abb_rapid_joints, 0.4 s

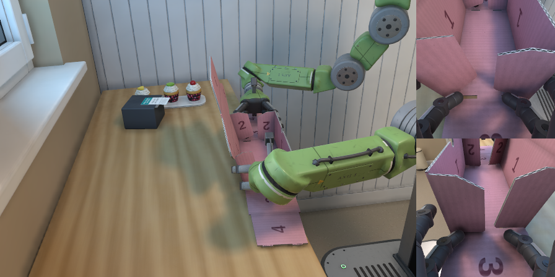R joints 30 -2 22 72 123 -142 49, 455 -160 831, 14 92 -37, 99 -16 -1, 126, tips 19 -66 150, 18 89 140, -18 31 148, -18 -36 150. L joints 12 5 32 56 109 -139 44, 493 88 830, -11 -83 -55, -99 14 -1, 126, tips 18 74 147, 18 -72 144, -18 -36 146, -18 29 147. Torso joints 681. Base. Camera 685 813 1326, -8 -88 -46, -99 12 -6
T_ROB_R: MoveAbsJ [29.7,-2.0,21.5,71.7,122.6,-141.7,49.0], vmax, fine, tool0;
T_ROB_R: g_MoveTo 126.1;
T_ROB_R: Set_thumb [19.1,-66.3,149.6];
T_ROB_R: Set_index [18.4,89.2,139.8];
T_ROB_R: Set_middle [-18.4,30.6,148.1];
T_ROB_R: Set_ring [-18.4,-36.3,149.5];
T_ROB_L: MoveAbsJ [12.5,5.1,32.5,55.5,109.0,-139.4,43.9], vmax, fine, tool0;
T_ROB_L: g_MoveTo 126.1;
T_ROB_L: Set_thumb [18.1,73.9,146.6];
T_ROB_L: Set_index [18.4,-71.8,144.4];
T_ROB_L: Set_middle [-18.4,-36.0,146.1];
T_ROB_L: Set_ring [-18.4,29.3,147.3];
Set_torso [680.9];
Set_base [0.0,0.0,0.0];

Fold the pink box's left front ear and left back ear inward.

T_ROB_R: MoveAbsJ [29.2,-1.8,20.9,71.3,121.5,-141.0,48.6], vmax, fine, tool0;
T_ROB_R: Set_thumb [19.2,-66.6,149.0];
T_ROB_R: Set_index [18.4,88.6,139.5];
T_ROB_R: Set_middle [-18.4,31.6,148.4];
T_ROB_R: Set_ring [-18.4,-37.5,149.9];
T_ROB_L: MoveAbsJ [12.0,4.5,33.0,55.3,110.0,-139.0,45.0], vmax, fine, tool0;
T_ROB_L: g_MoveTo 114.3;
T_ROB_L: Set_thumb [18.2,71.8,147.2];
T_ROB_L: Set_index [19.4,-66.1,146.4];
T_ROB_L: Set_middle [-18.4,-37.7,146.4];
T_ROB_L: Set_ring [-18.4,33.5,148.1];
Set_base [0.0,0.1,0.0];
